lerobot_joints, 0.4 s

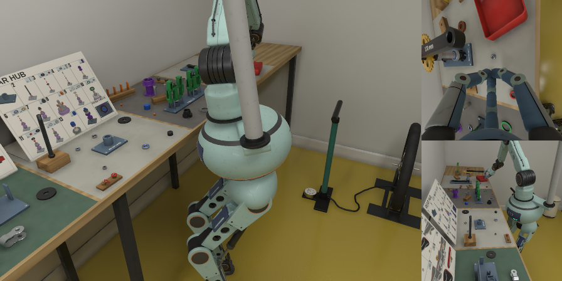R joints 112 44 104 92 29 63, -184 -621 895, 16 -62 -77, -19 74 -64, 0, tips 0 -9 146, 7 3 147, -6 3 147. Torso joints 250. Base. Camera 54 1052 1428, -3 -86 -50, -100 6 -4
{"j1.pos": 112.1, "j2.pos": 44.5, "j3.pos": 104.1, "j4.pos": 92.4, "j5.pos": 29.4, "j6.pos": 62.9, "grip.pos": 0, "thumb_x.pos": 0.0, "thumb_y.pos": -8.8, "thumb_z.pos": 146.3, "index_x.pos": 7.0, "index_y.pos": 2.6, "index_z.pos": 146.8, "middle_x.pos": -6.0, "middle_y.pos": 2.9, "middle_z.pos": 146.6, "t1.pos": 249.6, "forward.pos": 0.0, "left.pos": 0.0, "turn_left.pos": 0.0}

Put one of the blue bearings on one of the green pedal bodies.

{"j1.pos": 112.2, "j2.pos": 45.4, "j3.pos": 104.6, "j4.pos": 94.6, "j5.pos": 29.6, "j6.pos": 60.1, "grip.pos": 0, "thumb_x.pos": 0.0, "thumb_y.pos": -5.2, "thumb_z.pos": 145.1, "index_x.pos": 2.9, "index_y.pos": -0.2, "index_z.pos": 144.3, "middle_x.pos": -1.8, "middle_y.pos": 0.8, "middle_z.pos": 144.2, "t1.pos": 249.6, "forward.pos": -0.1, "left.pos": 0.0, "turn_left.pos": 0.0}
